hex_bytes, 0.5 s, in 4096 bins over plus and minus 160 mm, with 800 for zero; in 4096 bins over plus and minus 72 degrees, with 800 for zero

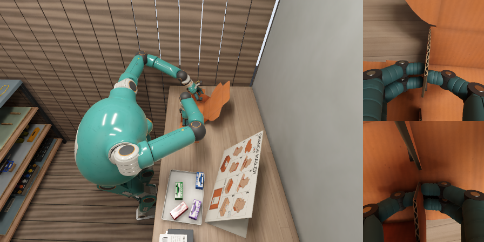R 32 1028 877, 6 100 1, -26 2 -96, 0, tips 0 -11 128, 12 4 129, -12 6 129. L 141 992 1085, 62 78 -9, -13 -1 -99, 0, tips 0 10 128, 12 -5 129, -12 -6 131. Base. Camera 1030, -1 75 66, 100 1 0

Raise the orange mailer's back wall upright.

800800800800800800FFF80080080080080080080080080075580280680375A803FF5800800800800800800800800800800800800
